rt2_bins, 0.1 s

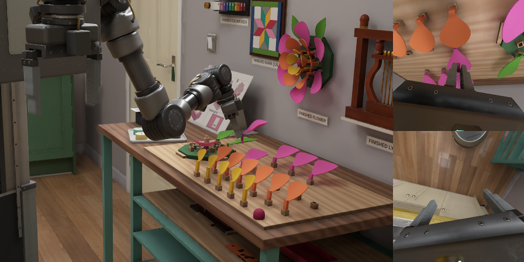R 505 -278 1260, 0 0 -100, 0 100 0, 110. L 224 719 979, 29 24 -93, -60 80 2, 10. Base. Camera 1203 -893 1432, -57 79 -23, 81 59 2

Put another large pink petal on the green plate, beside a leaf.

0 128 128 128 128 128 128 0 113 137 129 129 131 114 234 128 128 128
